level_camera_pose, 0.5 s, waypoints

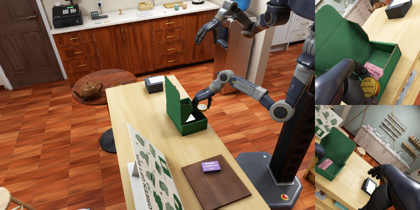R 264 542 1339, -16 98 -6, -92 -17 -34, 96, tips 15 -12 123, 21 106 124, 4 106 125, -12 107 122, -28 104 102. L 198 803 1040, 1 100 -1, 98 -1 -18, 48, tips 15 -13 125, 22 -75 126, 3 -77 126, -12 -69 122, -27 -71 109. Base. Camera 914, -4 60 80, 100 7 0
R566636585484598494408483466096t500500500i500500500m500500500r500500500l500500500 L550701510501600499598499482048t500500500i500500500m500500500r500500500l500500500 B500500500

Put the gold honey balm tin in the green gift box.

Ri500500501m500501500 L533702524500600500598500483034t501479497i499513498m501508497r500501500
